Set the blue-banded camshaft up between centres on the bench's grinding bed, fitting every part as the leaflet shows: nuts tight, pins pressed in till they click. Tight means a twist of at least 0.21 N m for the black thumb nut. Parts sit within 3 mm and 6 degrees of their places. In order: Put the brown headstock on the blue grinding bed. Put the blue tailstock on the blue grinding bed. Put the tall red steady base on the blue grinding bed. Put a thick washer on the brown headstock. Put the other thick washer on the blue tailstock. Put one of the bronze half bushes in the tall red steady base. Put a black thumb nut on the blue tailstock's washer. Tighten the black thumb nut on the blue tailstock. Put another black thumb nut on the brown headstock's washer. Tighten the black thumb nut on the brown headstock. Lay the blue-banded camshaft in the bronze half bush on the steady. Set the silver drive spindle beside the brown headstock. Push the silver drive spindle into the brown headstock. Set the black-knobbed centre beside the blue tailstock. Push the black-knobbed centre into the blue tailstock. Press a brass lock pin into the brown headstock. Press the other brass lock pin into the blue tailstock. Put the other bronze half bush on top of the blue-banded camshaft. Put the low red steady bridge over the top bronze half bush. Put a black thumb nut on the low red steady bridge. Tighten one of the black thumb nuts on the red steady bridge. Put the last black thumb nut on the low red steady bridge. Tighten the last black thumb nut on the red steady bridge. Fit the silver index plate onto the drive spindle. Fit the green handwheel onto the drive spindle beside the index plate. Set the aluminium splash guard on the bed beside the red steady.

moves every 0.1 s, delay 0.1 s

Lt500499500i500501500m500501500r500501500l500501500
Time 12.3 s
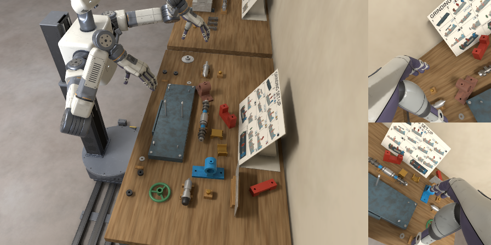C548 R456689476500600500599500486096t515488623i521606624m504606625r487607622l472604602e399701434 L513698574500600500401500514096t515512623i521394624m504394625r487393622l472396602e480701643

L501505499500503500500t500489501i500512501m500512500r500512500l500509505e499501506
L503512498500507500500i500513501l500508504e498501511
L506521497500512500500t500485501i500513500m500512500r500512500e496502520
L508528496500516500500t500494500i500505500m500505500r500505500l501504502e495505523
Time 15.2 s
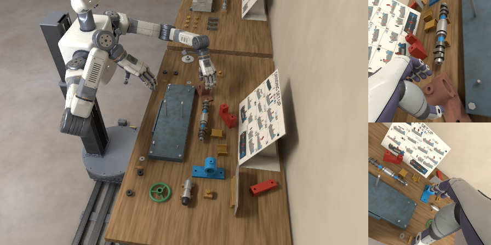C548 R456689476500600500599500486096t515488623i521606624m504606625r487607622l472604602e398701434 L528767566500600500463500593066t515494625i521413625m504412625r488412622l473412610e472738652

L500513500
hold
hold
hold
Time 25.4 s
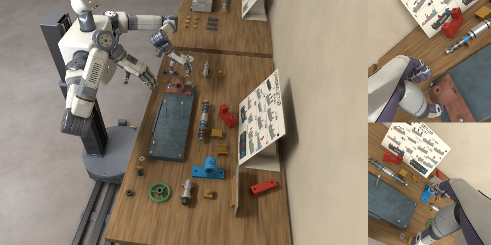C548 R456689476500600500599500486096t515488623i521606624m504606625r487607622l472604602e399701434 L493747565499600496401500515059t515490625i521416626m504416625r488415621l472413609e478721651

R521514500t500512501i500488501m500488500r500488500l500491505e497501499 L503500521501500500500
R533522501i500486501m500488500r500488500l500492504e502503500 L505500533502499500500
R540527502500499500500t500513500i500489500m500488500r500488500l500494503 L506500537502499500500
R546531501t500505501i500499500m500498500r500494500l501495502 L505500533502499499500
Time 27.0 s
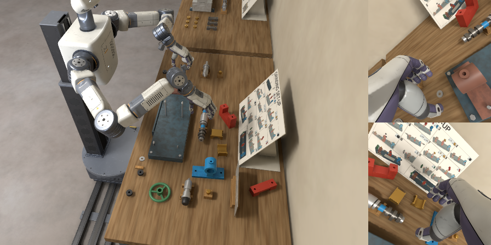C548 R523734477499600500600501490066t514507625i521587626m504587625r488588622l473590609e429717448 L495747582500600500401500514059t515490625i521416626m504416625r488415621l472413609e472720667

R536537501
R526539500 L500500500
R517538500
R509533500
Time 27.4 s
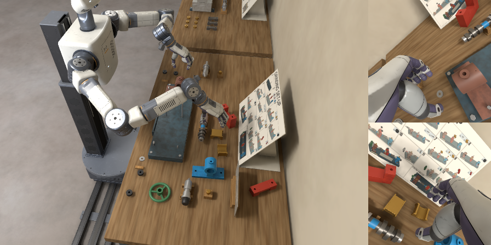C548 R534748478500600500600500491066t514507625i521587626m504587625r488588622l473590609e434722453 L495747582500600500401500514059t515490625i521416626m504416625r488415621l472413609e472720667

R504525500
R501514500500500500500
hold
R500500500
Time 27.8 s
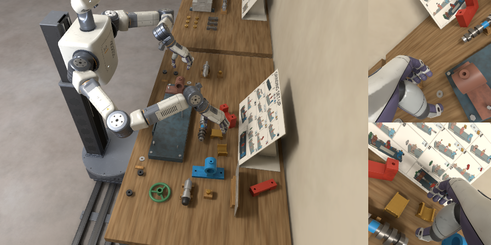C548 R535755478500600500600500491066t514507625i521587626m504587625r488588622l473590609e434725453 L495747582500600500401500514059t515490625i521416626m504416625r488415621l472413609e472720667

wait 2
B500496500
B500486500
B500471500
B500456500
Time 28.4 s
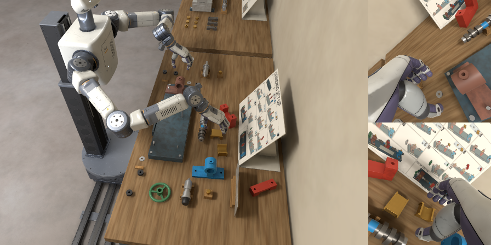C548 R534755475500600499600500491066t514507625i521587626m504587625r488588622l473590609e433725448 L495747580500600499401500514059t515490625i521416626m504416625r488415621l472413609e471720661

R499502495 B500445500
B500439500
B500438500
B500443501
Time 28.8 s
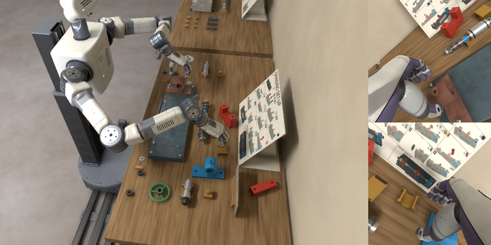C548 R531755452500600500600500491066t514507625i521587626m504587625r488588622l473590609e430725424 L492747556500600500401500514059t515490625i521416626m504416625r488415621l472413609e468720638

B500453501
B500465500
B500481500
hold
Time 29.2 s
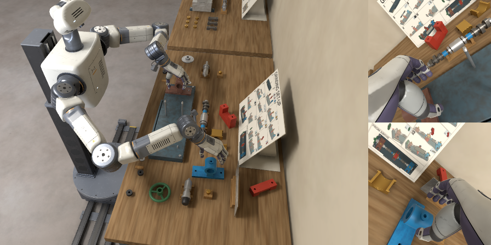C548 R528756433500600500600500491066t514507625i521587626m504587625r488588622l473590609e428725409 L489747537500600500401500514059t515490625i521416626m504416625r488415621l472413609e465720622

hold
hold
hold
hold
